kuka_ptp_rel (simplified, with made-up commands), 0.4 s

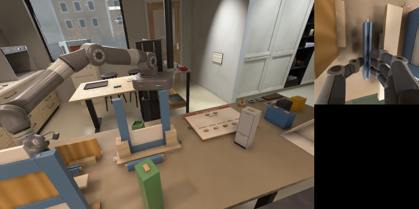R joints 28 68 -3 49 3 77 -86, 756 -282 67, 17 28 -95, 89 38 27, 14, tips 0 -18 174, 30 19 177, 0 19 177, -30 18 177. Torso joints 884. Base. Camera 1051 260 554, -86 -19 -47, -16 98 -9

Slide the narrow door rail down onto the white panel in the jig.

PTP_REL {A1 -4.15, A2 -11.98, A3 -3.71, A4 11.79, A5 2.08, A6 -7.27, A7 3.61}
GRIP(0.0)
